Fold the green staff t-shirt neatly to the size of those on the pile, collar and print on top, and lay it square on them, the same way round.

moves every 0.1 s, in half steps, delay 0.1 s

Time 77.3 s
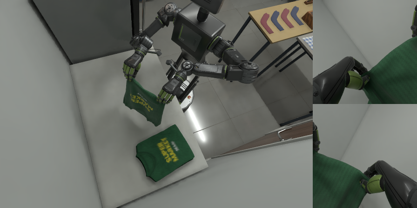C567 R484707376476575438452436441000t522545622i519561627m503555626r487549621l472551610e489742470 L523708344457577453549564560000t521455621i522440627m505444626r488450619l473450609e630668365

hold
hold
hold
hold
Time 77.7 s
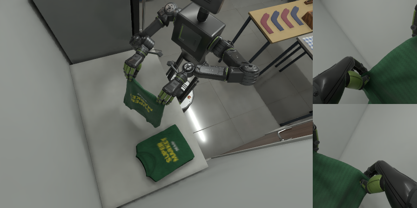C567 R484707376476575438451436441000t522545622i519561627m503555626r487549621l472551610e488742471 L524707343457577453549564560000t521455621i522440627m505444626r488450619l473450609e630669365

hold
L498496504
R498498504
L498496504
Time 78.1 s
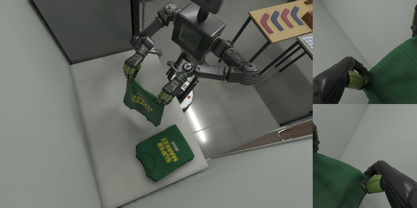C567 R484707376476575439451436441000t522545622i519561627m503555626r487549621l472551610e488741471 L523707343457577453549564560000t521455621i522440627m505444626r488450619l473450609e630669365

hold
hold
L500498504
hold
